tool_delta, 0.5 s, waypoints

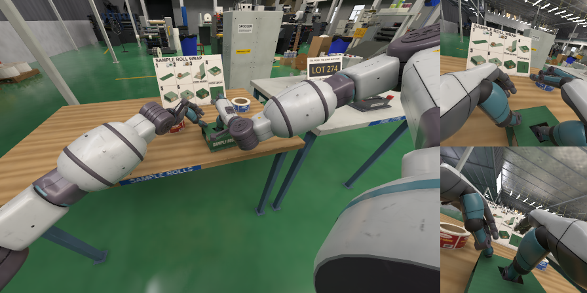R -19 342 613, -31 66 69, -10 -74 67, 119, tips 21 -11 152, 30 128 154, 6 130 154. L -84 350 606, 64 67 38, 34 20 -92, 51, tips 19 -20 153, 30 -91 154, 6 -92 154. Camera 436, 0 65 76, 100 0 0

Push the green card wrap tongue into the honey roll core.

R500500493484500500499t500497498i500502500m500500500 L498500502500500500496t501495500m500501500
